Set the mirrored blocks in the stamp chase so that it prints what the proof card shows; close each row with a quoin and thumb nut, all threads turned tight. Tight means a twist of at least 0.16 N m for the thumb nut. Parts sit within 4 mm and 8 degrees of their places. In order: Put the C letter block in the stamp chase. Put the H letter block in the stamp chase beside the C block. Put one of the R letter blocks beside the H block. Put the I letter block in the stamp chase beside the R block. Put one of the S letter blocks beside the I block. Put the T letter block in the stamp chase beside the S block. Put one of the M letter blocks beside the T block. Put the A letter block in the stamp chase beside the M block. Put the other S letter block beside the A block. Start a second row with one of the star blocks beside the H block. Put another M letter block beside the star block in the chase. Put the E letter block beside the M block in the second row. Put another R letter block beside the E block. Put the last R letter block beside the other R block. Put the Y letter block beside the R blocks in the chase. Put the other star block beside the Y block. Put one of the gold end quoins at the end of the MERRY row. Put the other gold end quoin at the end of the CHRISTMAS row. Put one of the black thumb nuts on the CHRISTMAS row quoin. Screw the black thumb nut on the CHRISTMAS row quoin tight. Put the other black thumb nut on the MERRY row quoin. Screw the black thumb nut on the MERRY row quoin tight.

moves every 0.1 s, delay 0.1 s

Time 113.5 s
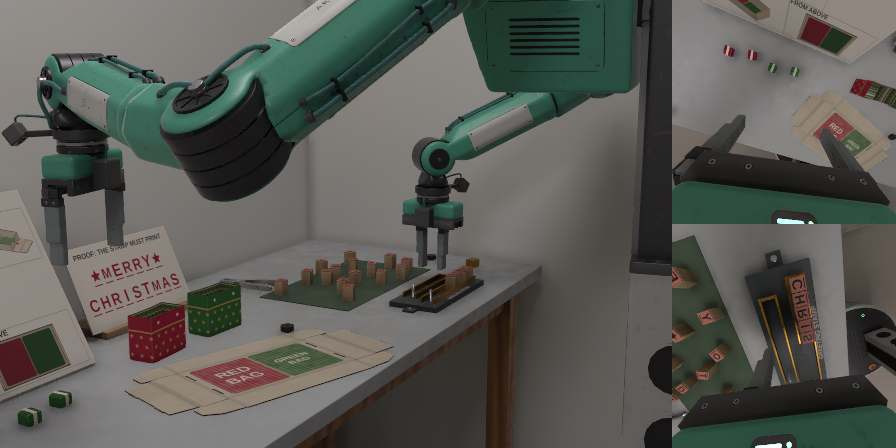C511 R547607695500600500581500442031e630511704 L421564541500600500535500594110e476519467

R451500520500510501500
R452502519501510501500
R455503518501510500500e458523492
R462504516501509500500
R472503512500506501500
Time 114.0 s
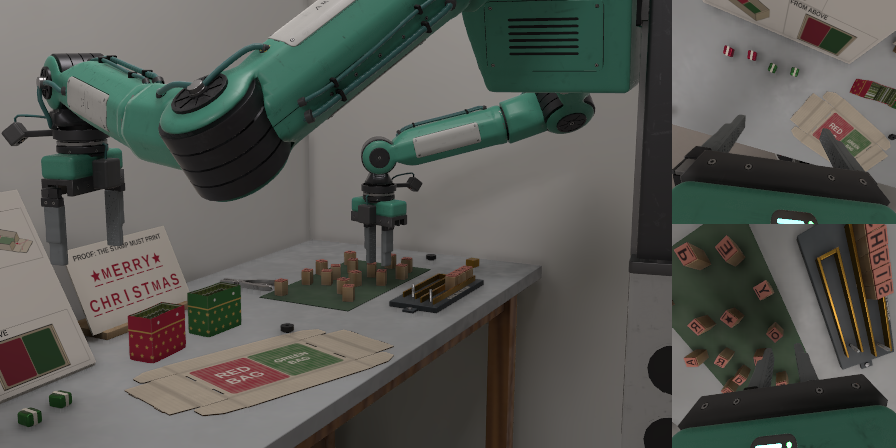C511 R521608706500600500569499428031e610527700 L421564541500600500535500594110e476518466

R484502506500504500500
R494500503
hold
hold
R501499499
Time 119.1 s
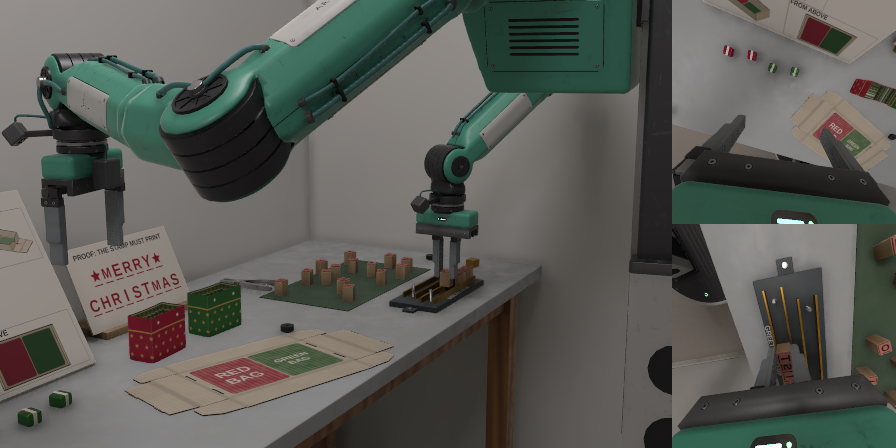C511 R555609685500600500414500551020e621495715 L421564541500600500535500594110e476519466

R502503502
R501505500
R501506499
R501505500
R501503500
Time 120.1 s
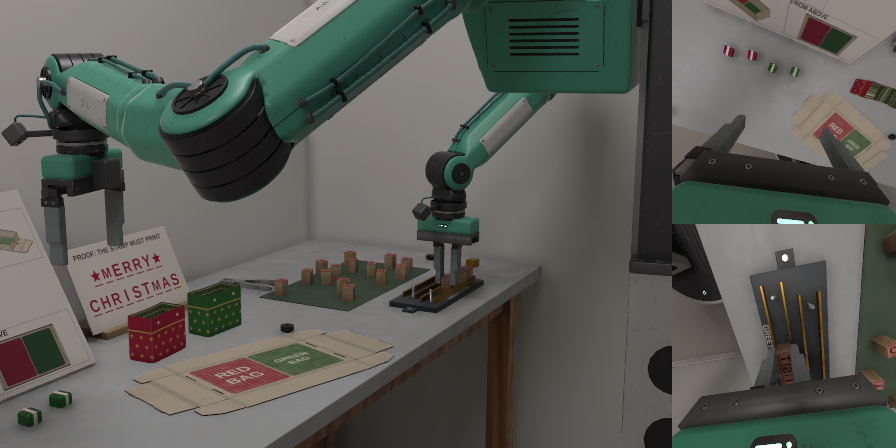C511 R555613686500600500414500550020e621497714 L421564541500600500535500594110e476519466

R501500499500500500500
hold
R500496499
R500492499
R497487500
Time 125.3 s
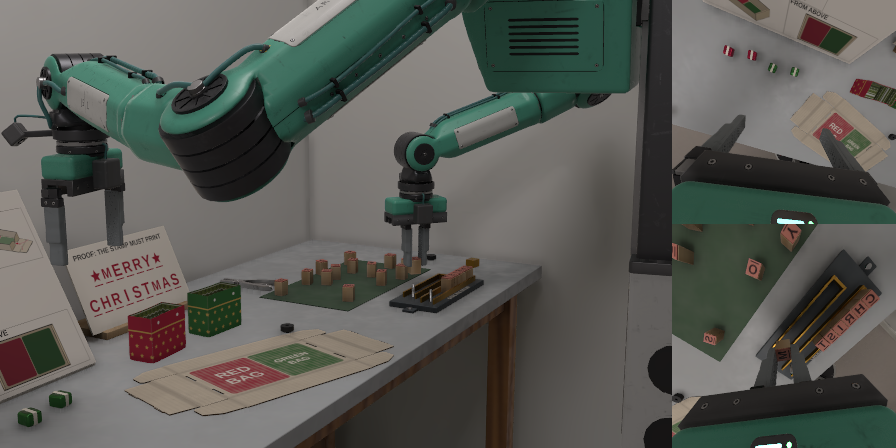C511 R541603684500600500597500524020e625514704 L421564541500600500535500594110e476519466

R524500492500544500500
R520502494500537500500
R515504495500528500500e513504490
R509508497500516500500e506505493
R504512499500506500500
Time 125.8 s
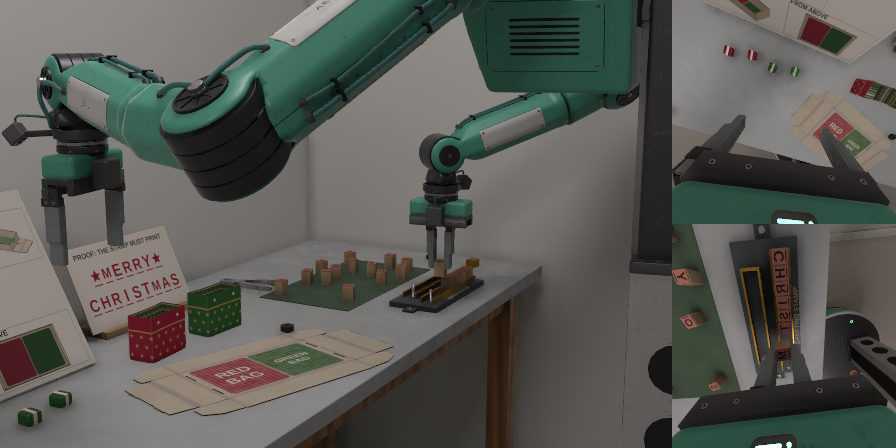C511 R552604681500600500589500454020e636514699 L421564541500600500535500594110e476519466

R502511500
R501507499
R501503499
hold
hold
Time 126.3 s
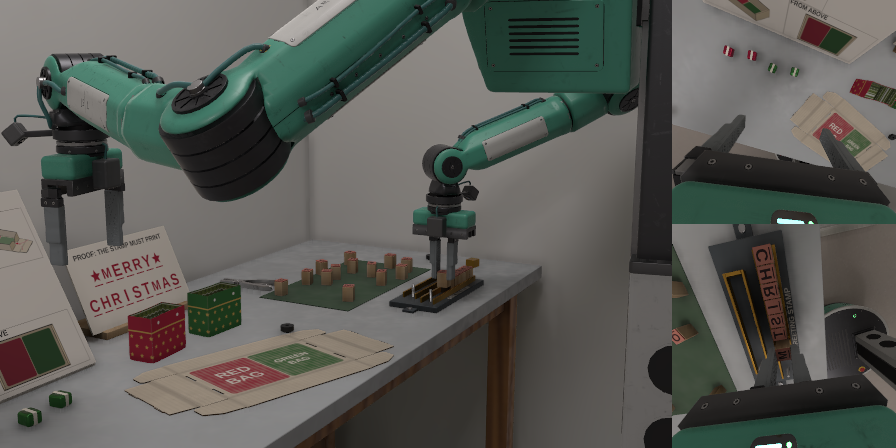C511 R553609681500600500586500449020e637517696 L421564541500600500535500594110e476519467

R501501501
R501502503
R501504502
R501506501
R501507501
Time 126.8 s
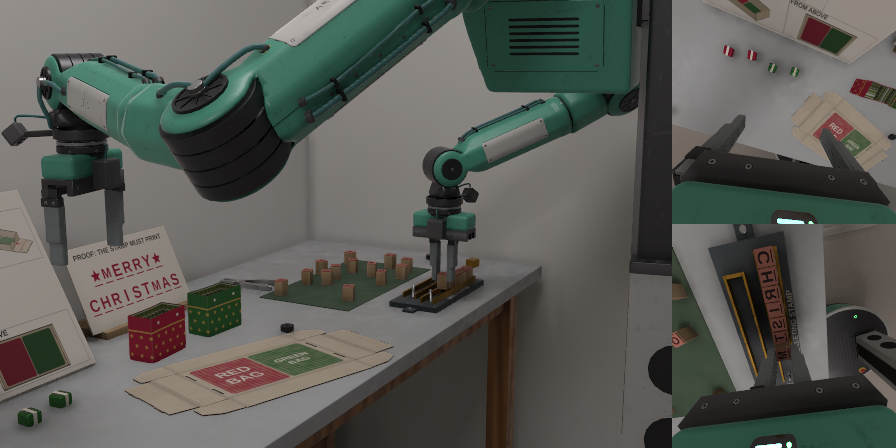C511 R553610682500600500586500450020e637517696 L421564541500600500535500594110e476519467

R501507501
R501505500
R501503499
hold
hold
R501499500
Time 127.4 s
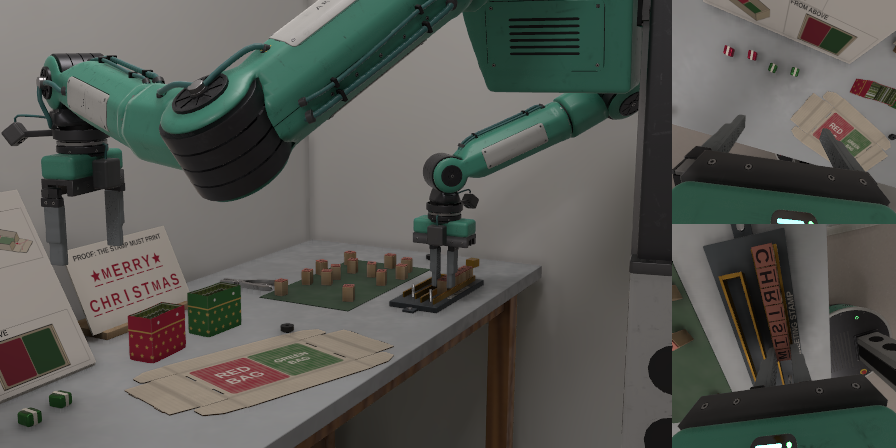C511 R553613682500600500586500450020e636519695 L421564541500600500535500594110e476519467

hold
hold
hold
R500499499500500500510
R500499499500500500508
hold
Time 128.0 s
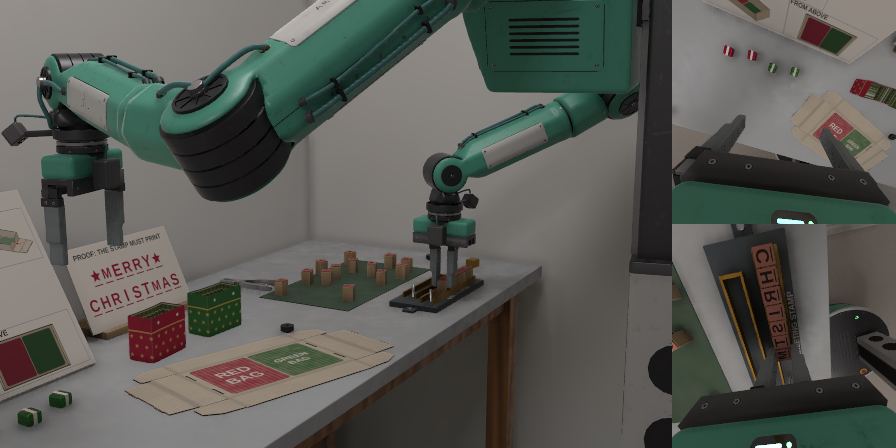C511 R553613682500600500586500450029e636519695 L421564541500600500535500594110e476519467

hold
R501498500
R501495499
R500491501501501500500
R495486504501502500500
R487484510500503500503
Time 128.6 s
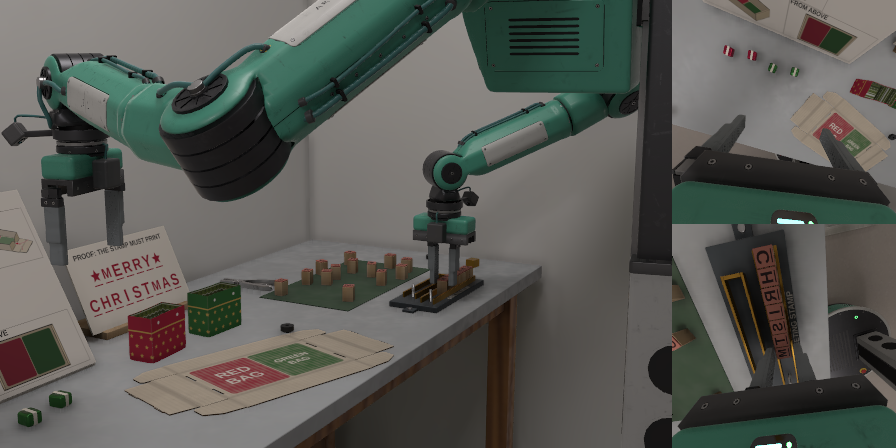C511 R553611682500600500586500449028e637518696 L421564541500600500535500594110e476519467

R477488520500505500500
R467493529500507500500
R460497534500508500500
R457498536500509501500
R456499537500510501500e460518500
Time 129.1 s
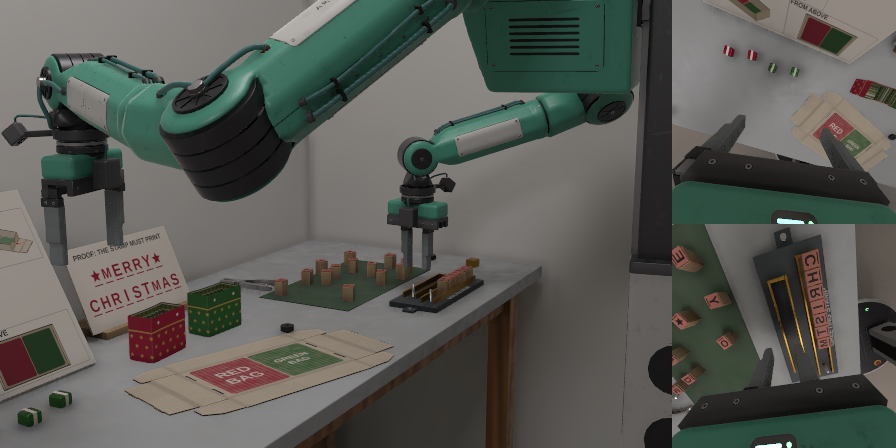C511 R539606694501600500580500441031e627523697 L421564541500600500535500594110e476519467

R456498537500509500500
R456498537500509500500
R456499537501509501500
R456500537501510501500
R458501536501509500500
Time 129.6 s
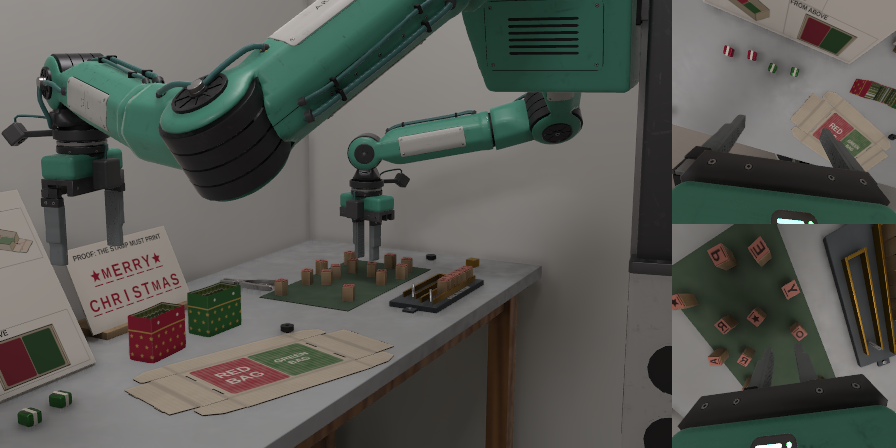C511 R515607715500600499569499427031e604531697 L421564541500600500535500594110e476518466

R460503534501508500500
R465504529501508500500
R475503521501506501500
R486502513501503501500
R495501506
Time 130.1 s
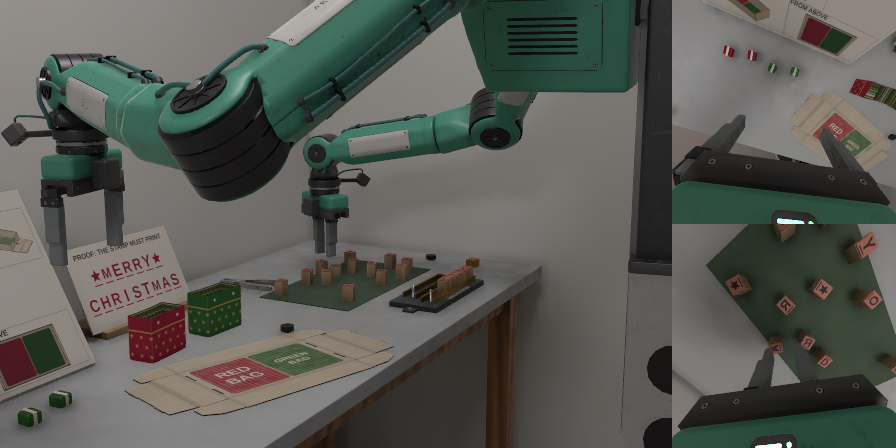C511 R495608731500600499557499418031e578533695 L421564541500600500535500594110e476518466

hold
hold
hold
R501502499500501500500
R501506499
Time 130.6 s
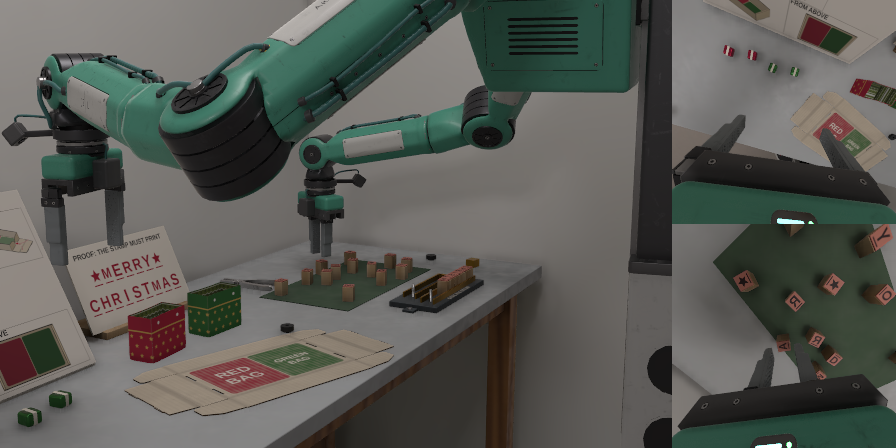C511 R493609733500600500557500418031e576532694 L421564541500600500535500594110e476518466

R500510499
R501512499
R501510499
R501507499500500500469
R500503499
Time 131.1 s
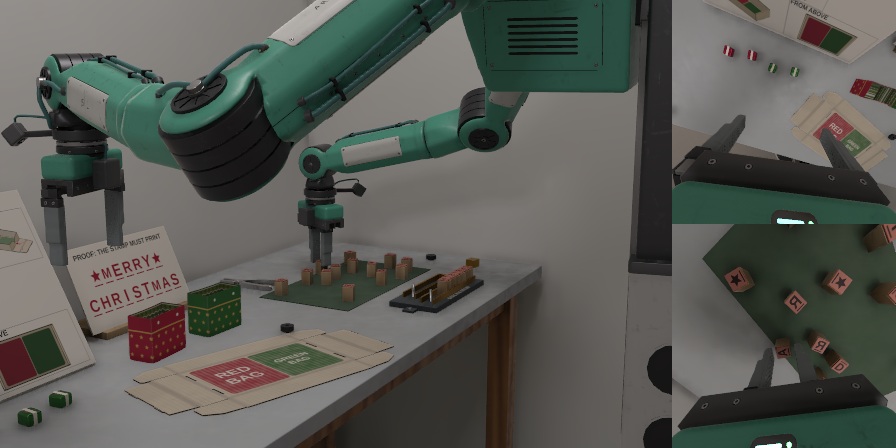C511 R493614733500600500556500417031e574533693 L421564541500600500535500594110e476518466

hold
hold
R501500500
R501495500
R501488499e503496506
R502479499
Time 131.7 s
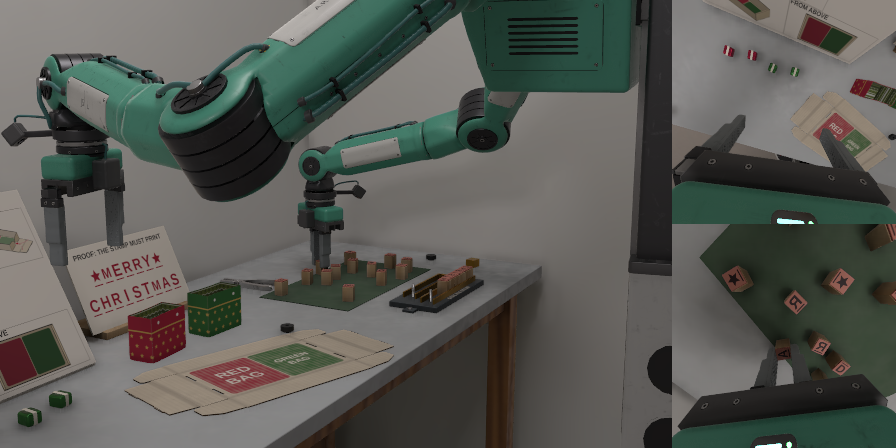C511 R493615733500600500556500417020e573534693 L421564541500600500535500594110e476518466

R504474497
R511476490500498500500
R520482481500496500500
R530490471500493500500
R537496464500492500500
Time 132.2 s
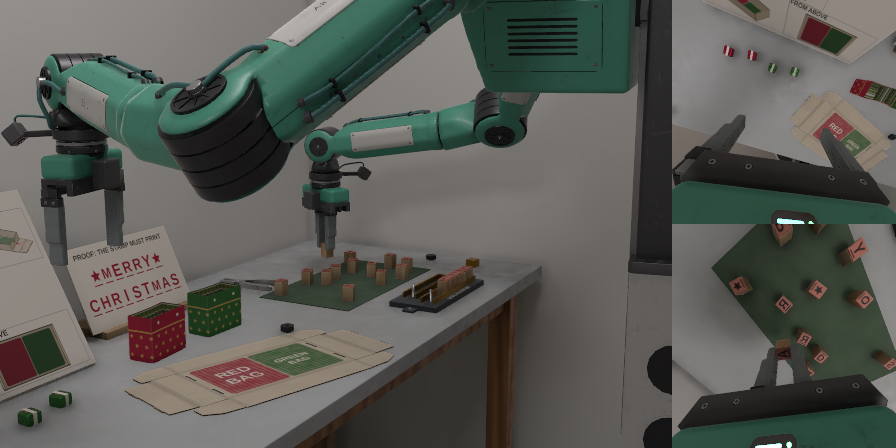C511 R497604729500600500559500419020e584532696 L421564541500600500535500594110e476519466

R541500460500491500500
R542500458499491500500e545493502
R543500458499491499500
R543500458500490499500
R543500457500490500500
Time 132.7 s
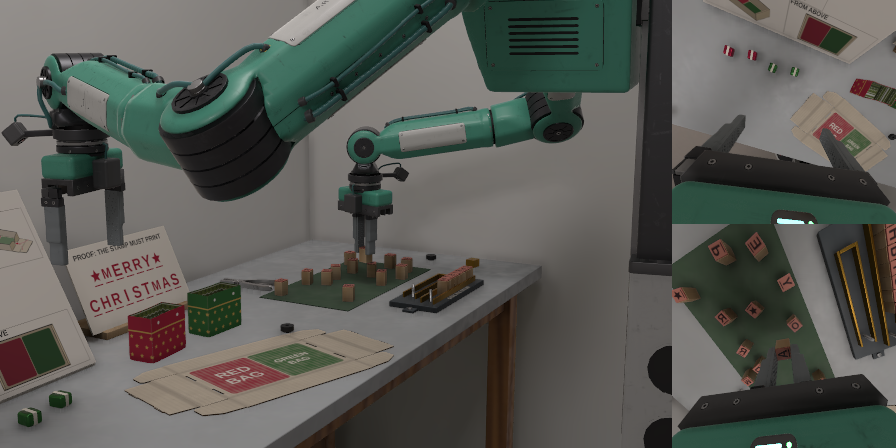C511 R518603708500600500571500429020e609530697 L421564541500600500535500594110e476518466

R543500458499491500500
R543500458499491500500
R541500459500491500500e529483501
R537502464500492500500
R531505470499493499500
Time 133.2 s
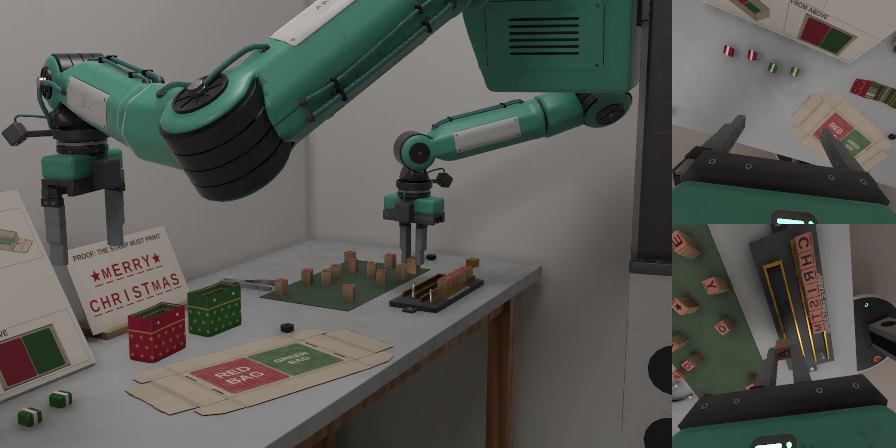C511 R541603686499600501582501443020e630521697 L421564541500600500535500594110e476519466

R520509480
R510512490500498500500
R504511497
R501507499
R500503499
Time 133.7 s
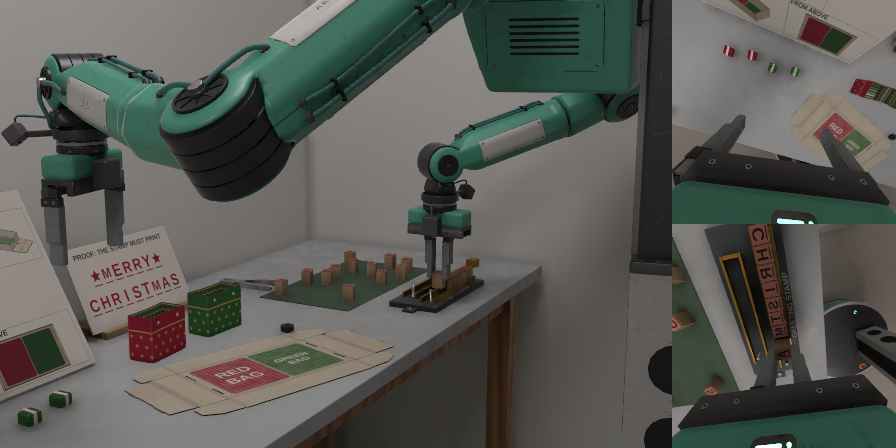C511 R550608676500600500586500449020e635520695 L421564541500600500535500594110e476519467

hold
hold
R501499500
hold
R502500503
R503502505500499500500
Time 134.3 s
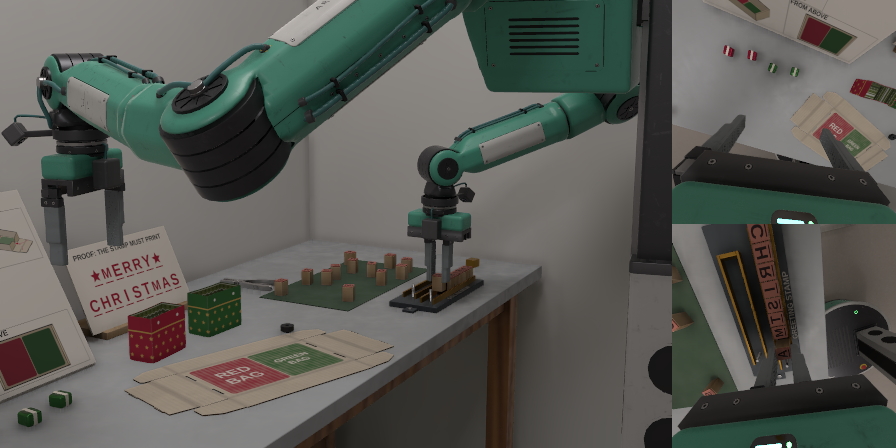C511 R550609676500600500586500449020e635521694 L421564541500600500535500594110e476519467

R503503504
R502504501
R501505500
R501505500
R501504500
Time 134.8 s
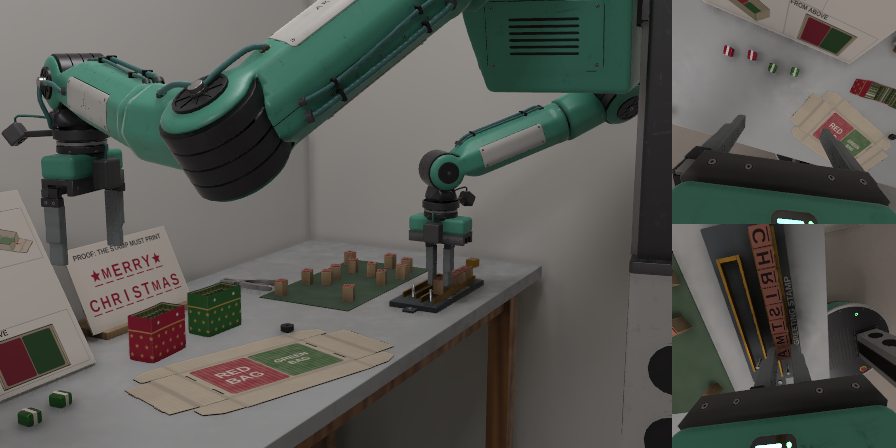C511 R551611678500600500586500450020e635521694 L421564541500600500535500594110e476519467

R501502500
hold
hold
R501500500500500500510
R501500500500500500508
hold
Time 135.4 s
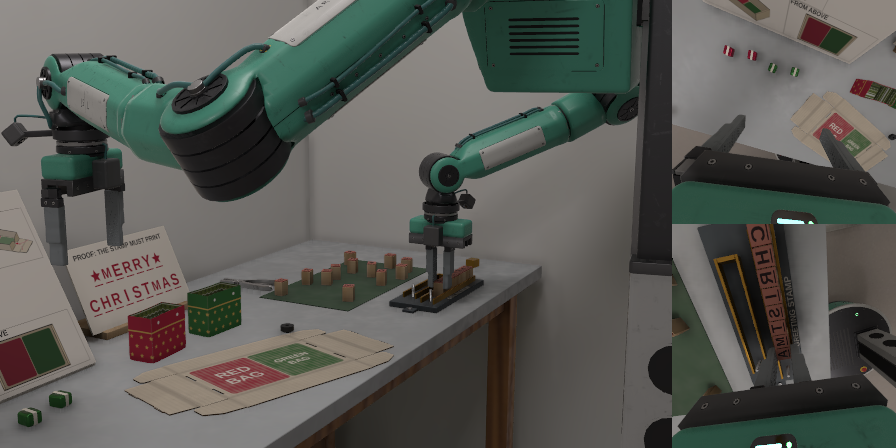C511 R551613678500600500586500450025e635521694 L421564541500600500535500594110e476519466

hold
R500497499
R500493499
R498489499
R493486500500498500500
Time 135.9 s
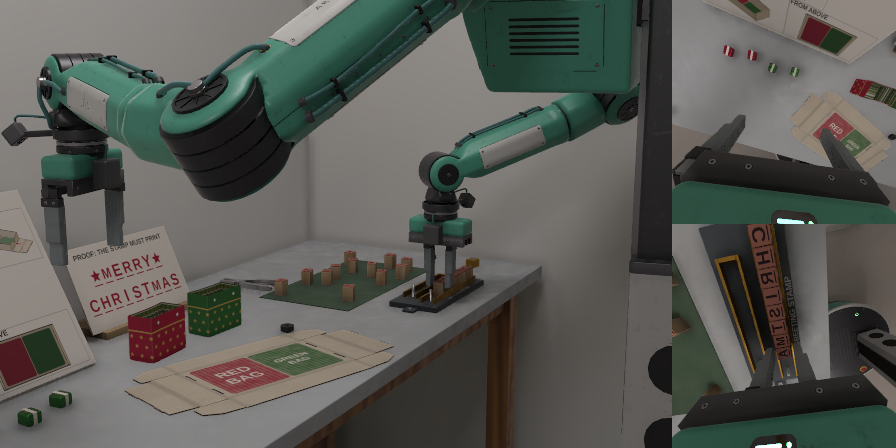C511 R551611678500600500586500450028e635521694 L421564541500600500535500594110e476519467

R482486500500496500503
R470490501501494500500
R462495501500492500500
R457497501500490500500e462521499
R455499501500490500500e459520498
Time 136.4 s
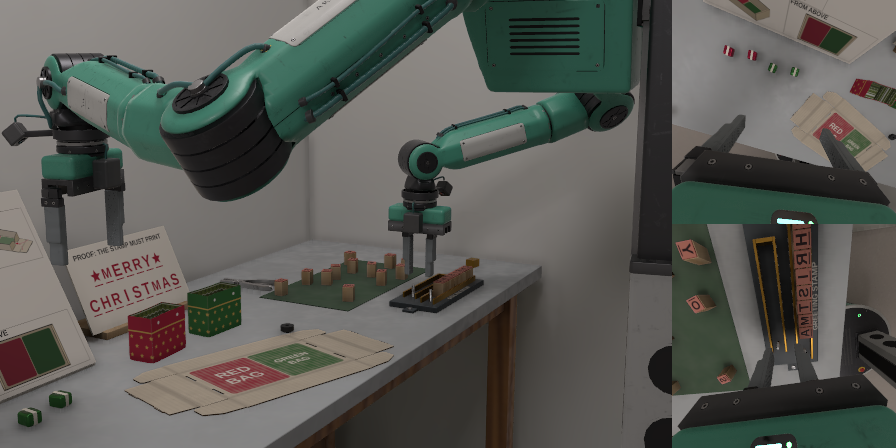C511 R539606679500600500590500457031e627525695 L421564541500600500535500594110e476519467

R454501501500490500500
R455503501500490500500
R458504500500491501500
R466504500500493501500
R476503500500495500500
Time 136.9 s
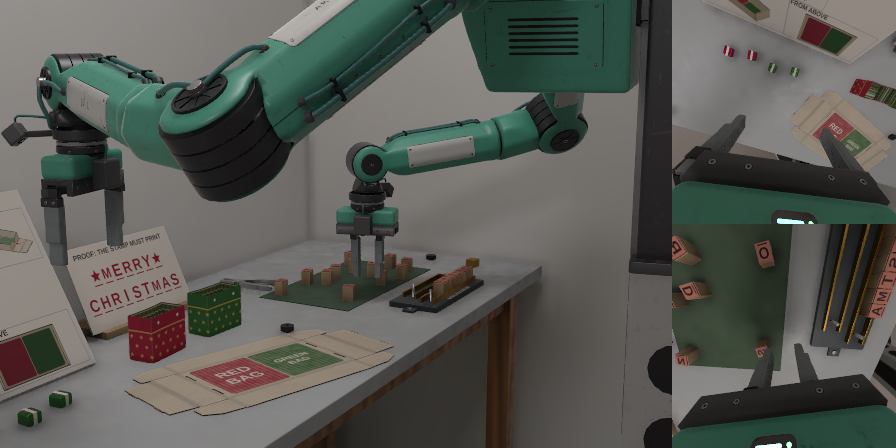C511 R514608680500600500597500475031e605535692 L421564541500600500535500594110e476519466

R487502500500497500500
hold
R500499500
R501499500
hold
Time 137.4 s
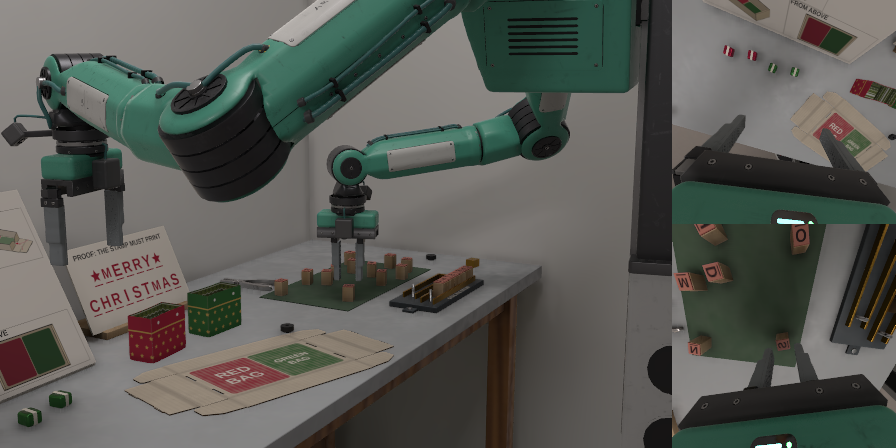C511 R507609680500600500598500480031e598537691 L421564541500600500535500594110e476519466

R501501500
R501504501
R501508501
R501512500
R501512500
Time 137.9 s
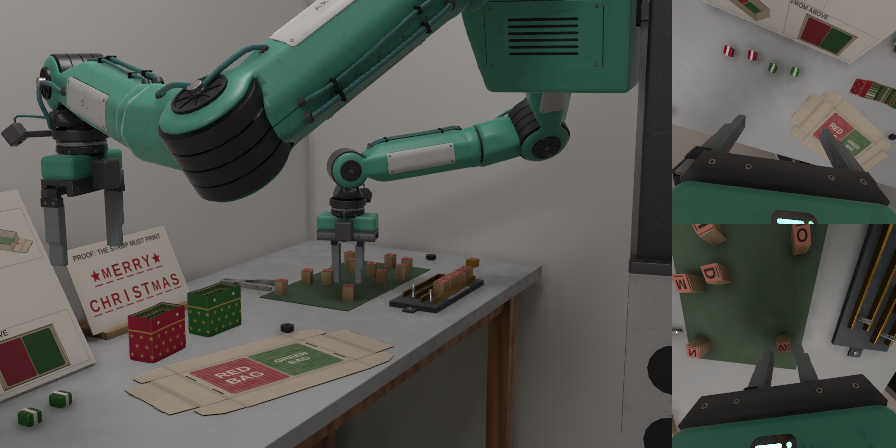C511 R507611680500600500598500479031e598538690 L421564541500600500535500594110e476519466

R501510500
R501505500
R501502499
hold
R501499500500500500469
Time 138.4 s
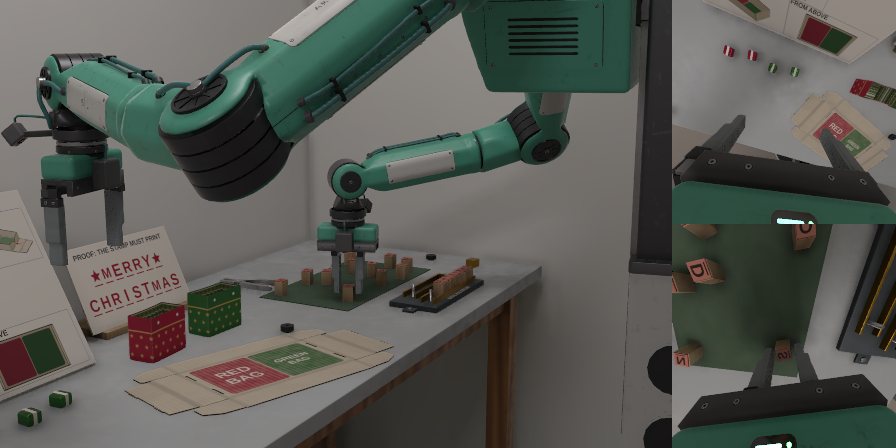C511 R507615680500600500598500480031e598539689 L421564541500600500535500594110e476519466

hold
hold
hold
R501496499
R501491499
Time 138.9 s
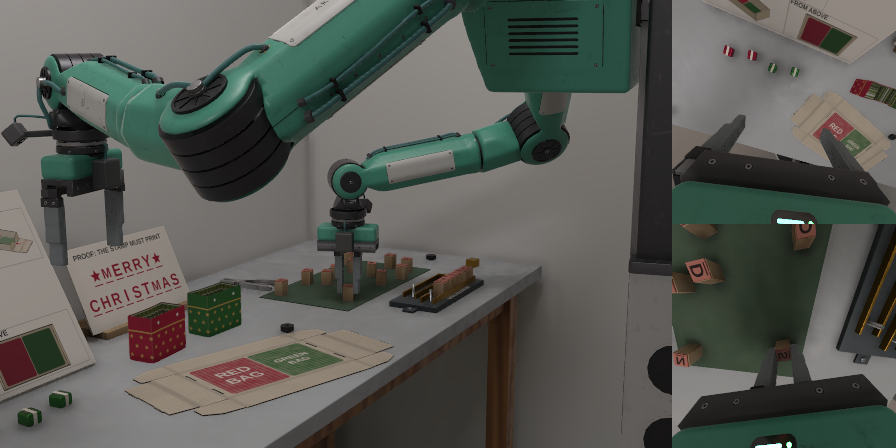C511 R507615680500600500598499480020e598539689 L421564541500600500535500594110e476519466

R501484500
R502478500e501492509
R507476499500501500500
R515478497500503500500
R526485495500506500500
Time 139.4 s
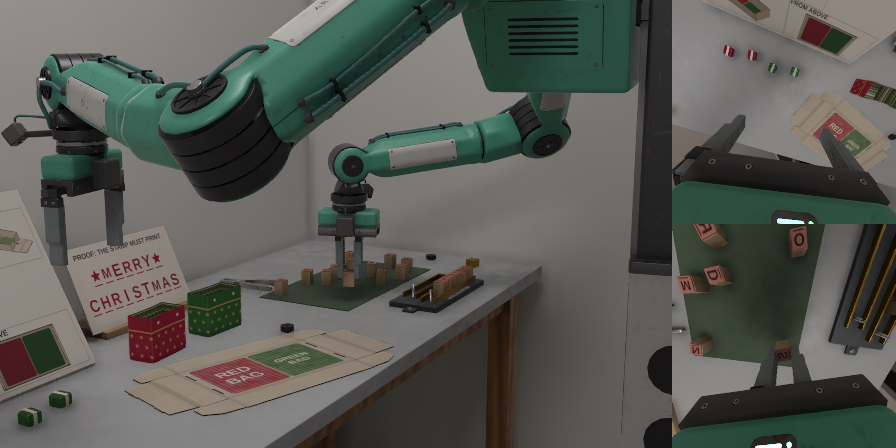C511 R508607680500600500598500479020e599536692 L421564541500600500535500594110e476519466

R536492493500508500500
R542498492500509500500
R544499492500510500500
R544500492500510500500
R544500492500510500500e535481503
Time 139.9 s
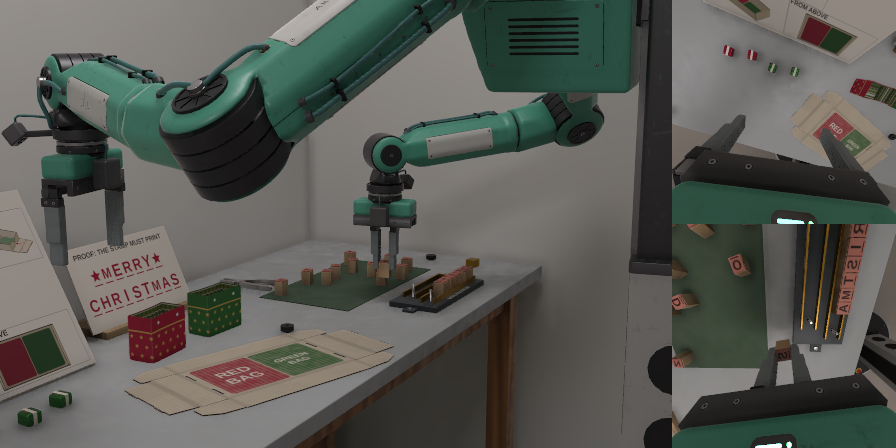C511 R527603677500600500594500465020e617531694 L421564541500600500535500594110e476519466

R541501492500509500500e531481503
R536504493500508500500e526485501
R526508495500506500500
R514510498
R506510498500501499500
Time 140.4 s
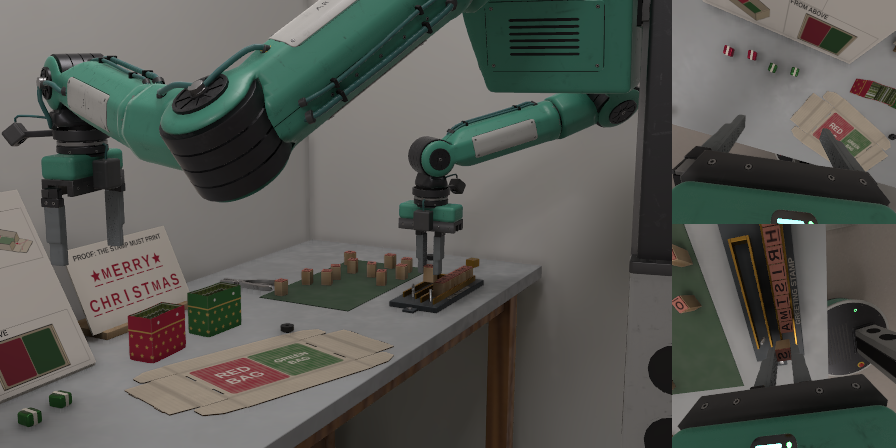C511 R546605673500600500587500451020e633522695 L421564541500600500535500594110e476519466

R502509499
R501505500
hold
R501500499500500501500
hold
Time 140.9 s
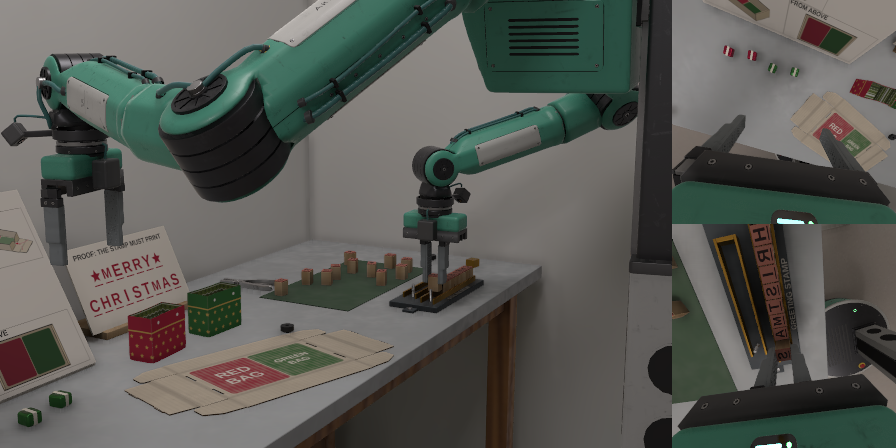C511 R548609673501600500586499450020e633523693 L421564541500600500535500594110e476519467

hold
R501500501
R502502502
R502504502
R502506502
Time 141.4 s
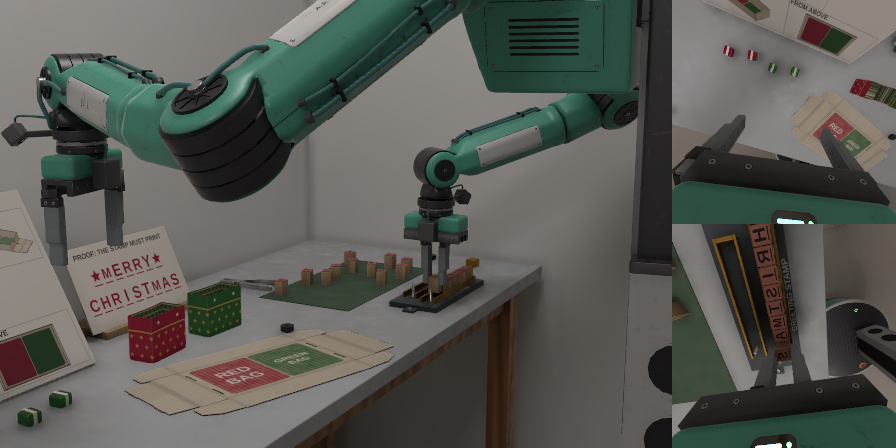C511 R548610673500600500586500450020e634523693 L421564541500600500535500594110e476519466

R502507501
R501507500
R501505500
R500503500
R501501500500501500500
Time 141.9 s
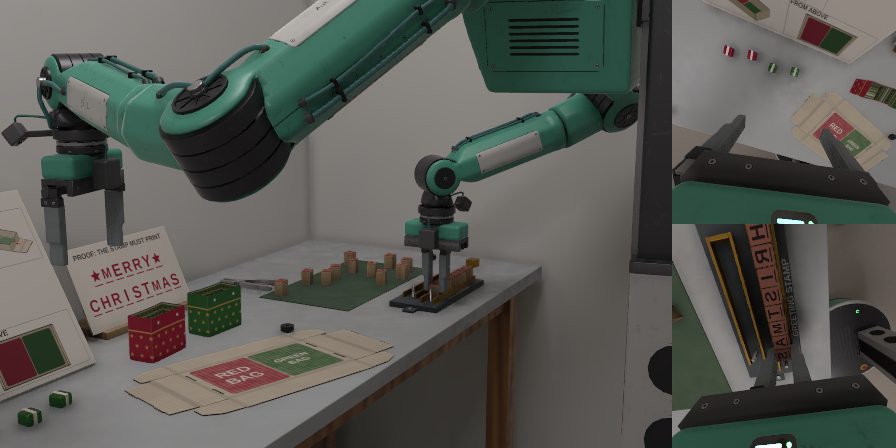C511 R548613674500600500586500450020e634524692 L421564541500600500535500594110e476519466

hold
hold
hold
R501499500
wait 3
R501500499500500500510
R501500499500500500508
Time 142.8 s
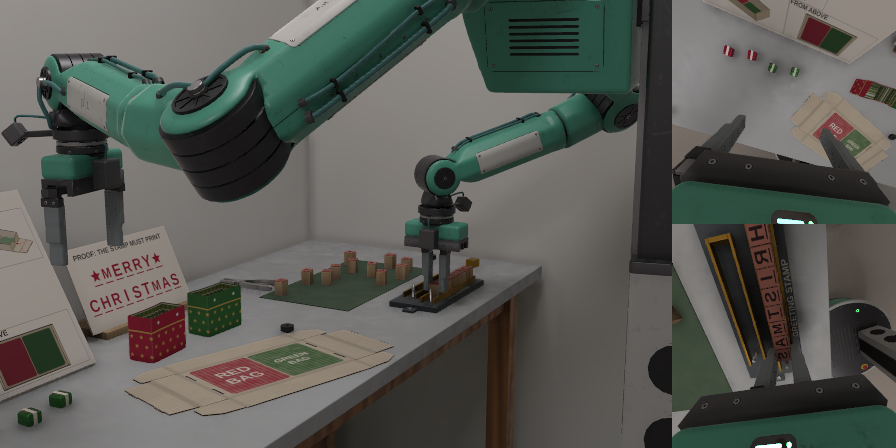C511 R548613674500600500586500449020e634525692 L421564541500600500535500594110e476519466

hold
R500499500
R500497500
R500494499
R500490501
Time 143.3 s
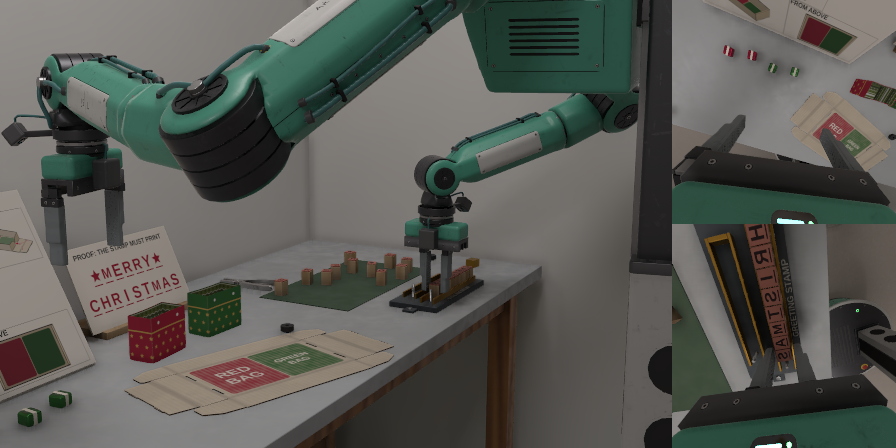C511 R548613674500600500586500449028e634525692 L421564541500600500535500594110e476519466

R498485505
R494484514501501500503
R487488527
R481493538500502500500
R477497545499503500500
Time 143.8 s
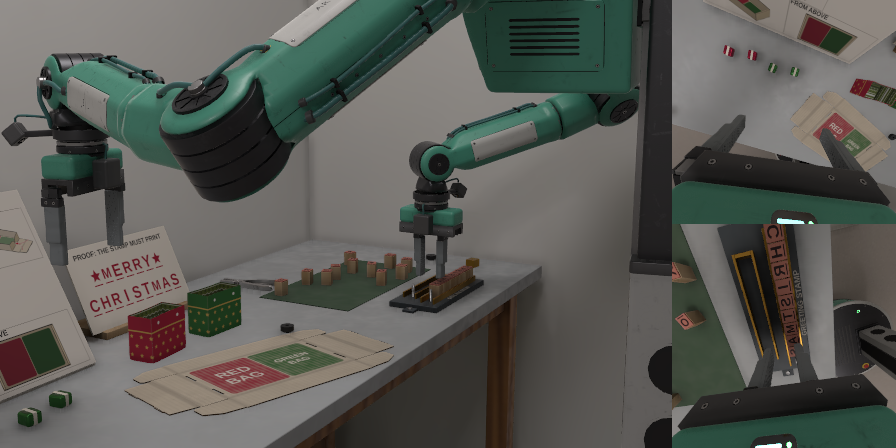C511 R545607681500600501586500448031e632522695 L421564541500600500535500594110e476519466

R476498549500503500500
R476498550501503500500
R475498550500503500500
R475499550500503501500
R475499551501503501500
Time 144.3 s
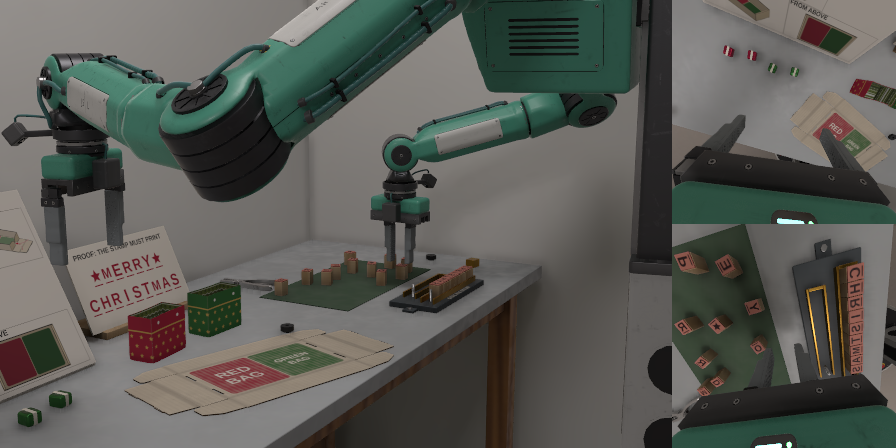C511 R532606707501600500583499444031e621523699 L421564541500600500535500594110e476519466

R475499550501503500500e465504506
R475499550501503500500
R475500550500503500500
R476501549500503500500
R477503546501503501500
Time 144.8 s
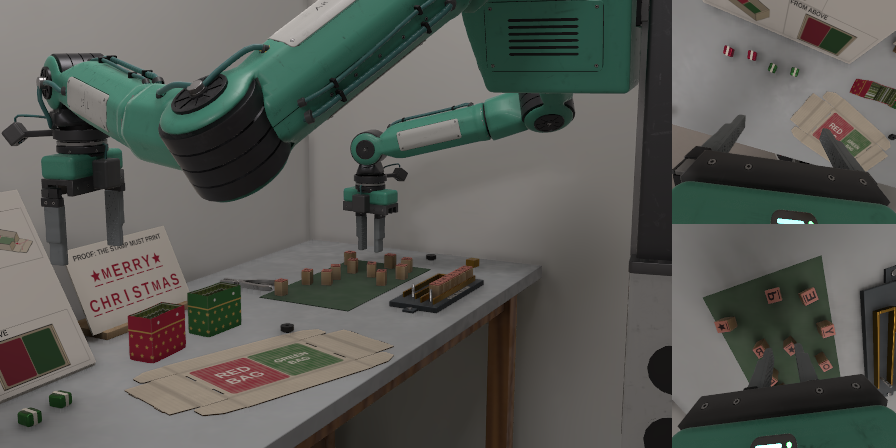C511 R518607734500600499579499439031e602526702 L421564541500600500535500594110e476519466

R481504539501502501500
R486503528501502500500
R492502517
R497501507
hold
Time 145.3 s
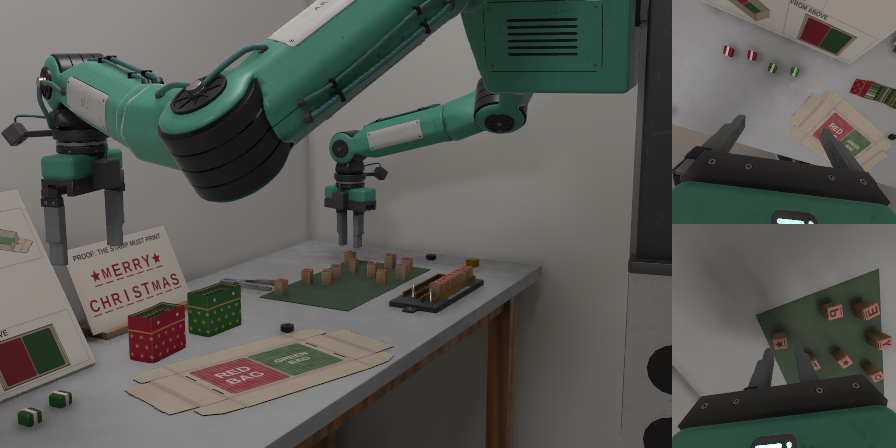C511 R509609753500600499577499436031e582526702 L421564541500600500535500594110e476519466

hold
hold
R501502500
R501505500500501500500
R501509500
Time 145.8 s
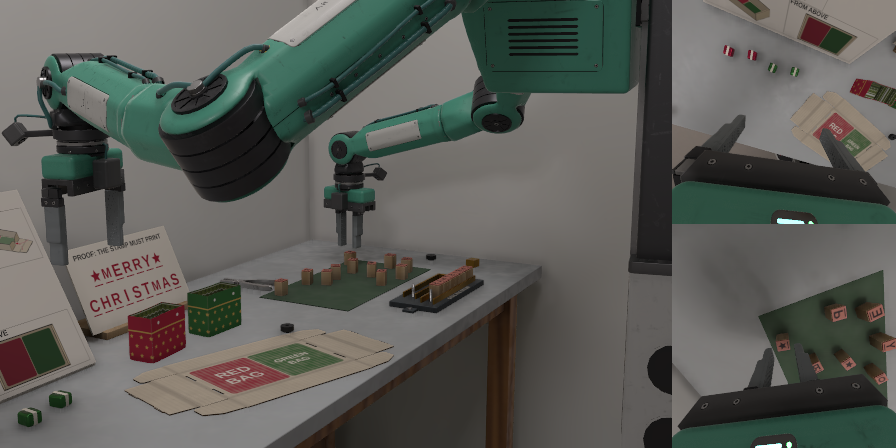C511 R509609754500600500577500436031e581526702 L421564541500600500535500594110e476519466

R500511499
R500511499
R501508499501500500469
R501503499
hold
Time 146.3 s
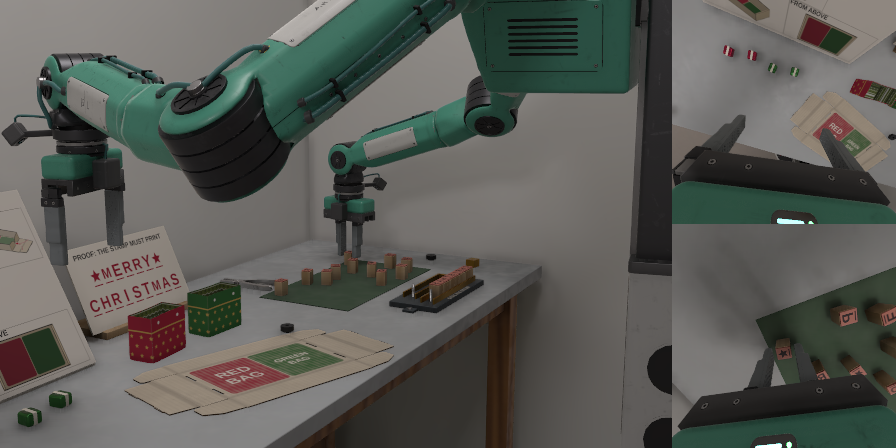C511 R509615754500600500576500435023e578527700 L421564541500600500535500594110e476519466

hold
R501499499
R501494499
R501487499
R502479499
R503474497
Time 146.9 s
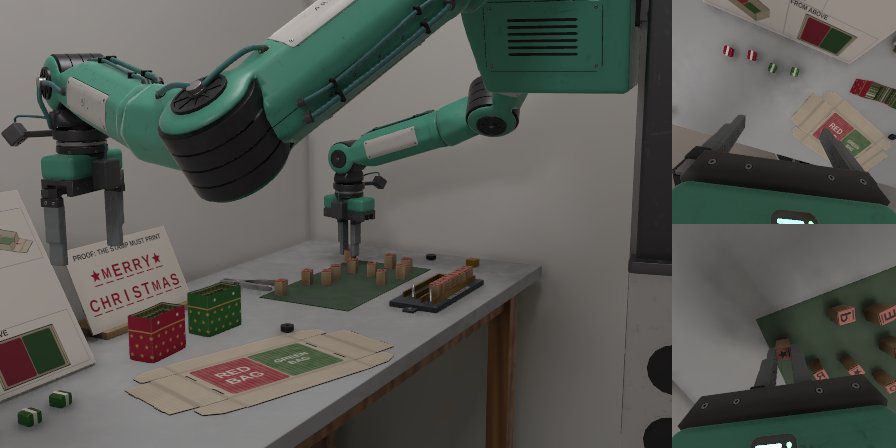C511 R509613754500600501576500435020e579527700 L421564541500600500535500594110e476519466

R510476490499499500500
R518481481499498500500
R528489471500497500500e545494505
R536495464500496500500
R540499460500496500500
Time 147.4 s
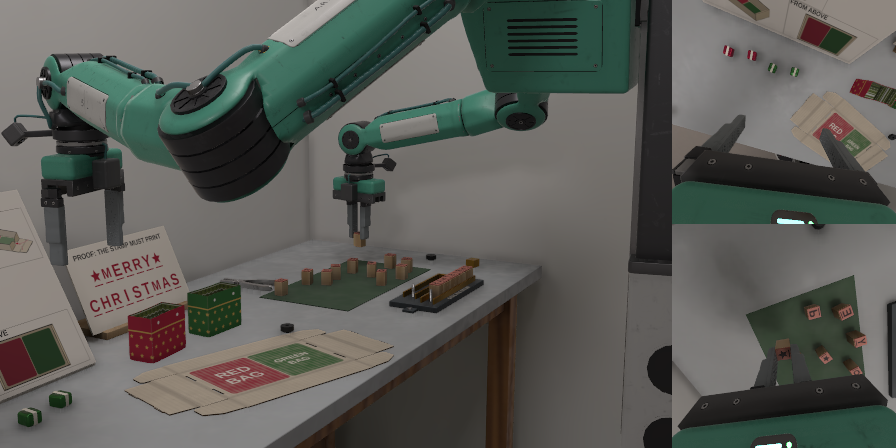C511 R516603746500600501578500437020e596524704 L421564541500600500535500594110e476519466

R541500458499496500500
R541500458499496500500
R542499458499495500500
R541500458500495500500
R540500459500496500500
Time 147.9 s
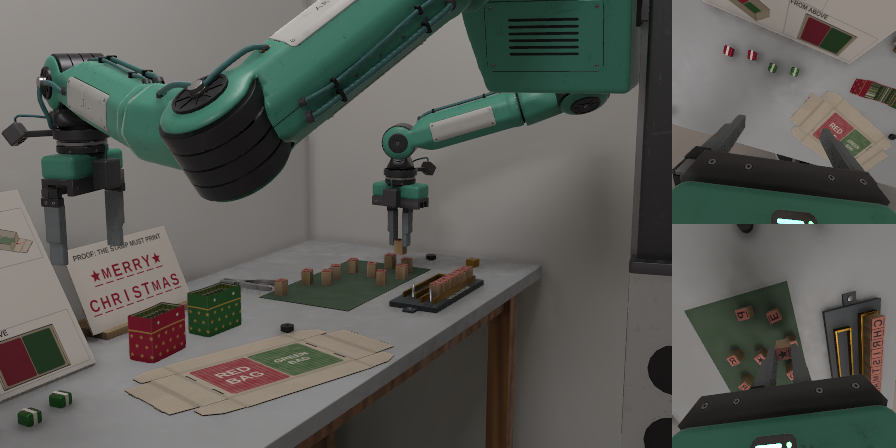C511 R537603725500600500583500444020e623516704 L421564541500600500535500594110e476519466

R536502463499497500500e526478501
R529505470499497500500e518484500
R519509481e510496497
R510511491500499500500e503504496
R503510497
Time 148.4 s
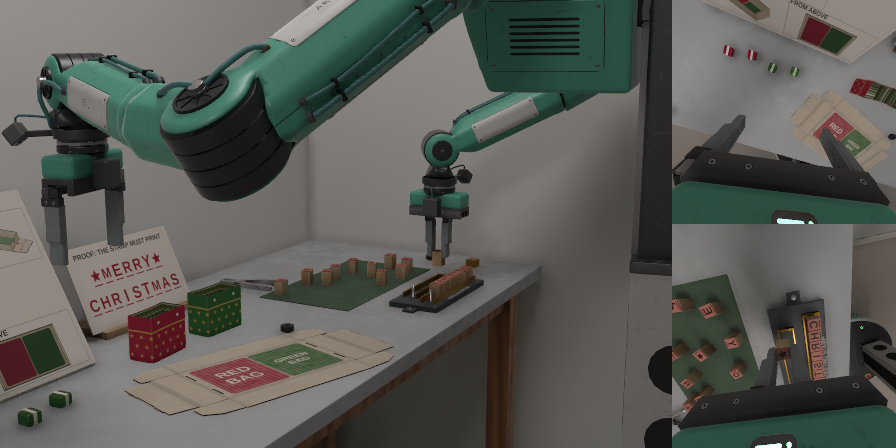C511 R554605708500600500586500449020e636506703 L421564541500600500535500594110e476519466

R501507499
R501504499
hold
hold
hold
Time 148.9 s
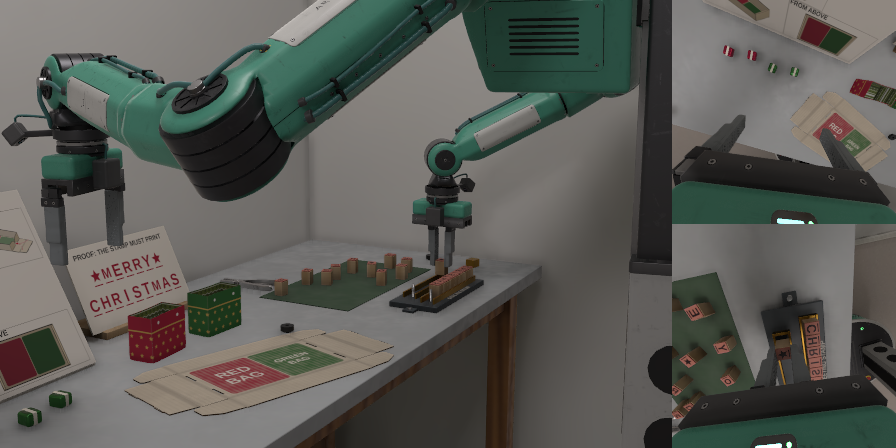C511 R555609707500600500586500449020e636509702 L421564541500600500535500594110e476519467

R501499501
R502501503
R502503503
R501505501
R501506500
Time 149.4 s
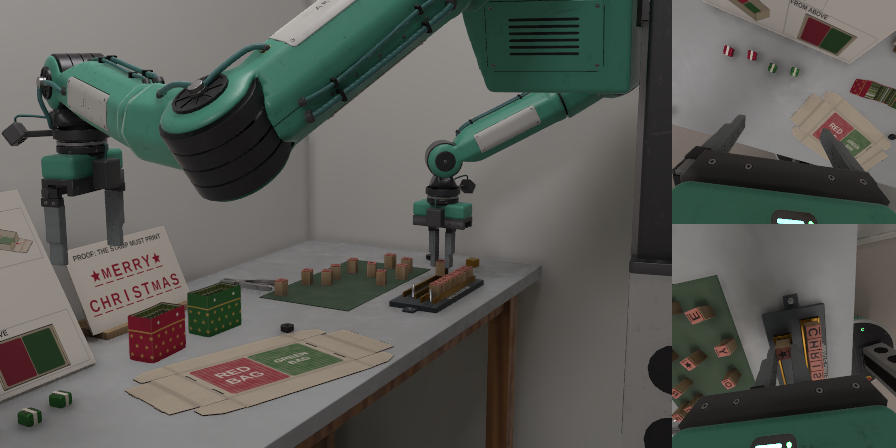C511 R555610708500600500586500449020e636509702 L421564541500600500535500594110e476519466

R502506500
R501504500
R501502500
R501501500
hold
